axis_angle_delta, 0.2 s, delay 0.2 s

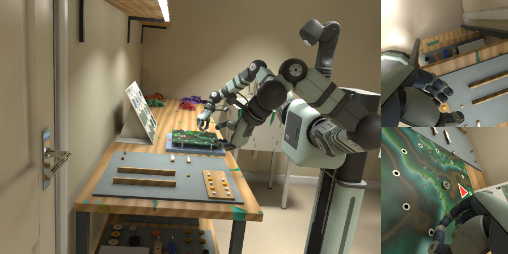R 420 -490 61, -2 -1 -100, 73 69 -2, 2, tips 15 27 90, 15 47 92, 6 38 53, -8 36 47. L 473 334 268, 56 -79 -24, 14 -19 97, 25, tips 12 -21 105, 18 -58 106, 4 -58 106, -10 -58 102. Base. Camera 622 1201 500, -8 -97 -24, -99 5 9

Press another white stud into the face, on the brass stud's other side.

right position: 0.0 0.1 -1.0; rotation: -0.20 0.98 -0.09 0.4; gripper: 0.0; thumb: 0.0 0.7 -0.2; index: 0.1 -0.6 -0.3; middle: 0.0 0.0 0.0; ring: 0.0 -0.1 0.1
left position: 0.0 0.0 0.0; gripper: 2.5; thumb: 0.0 0.0 0.0; index: 0.0 0.0 0.0; middle: 0.0 0.0 0.0
base: 0.0 0.0 0.0
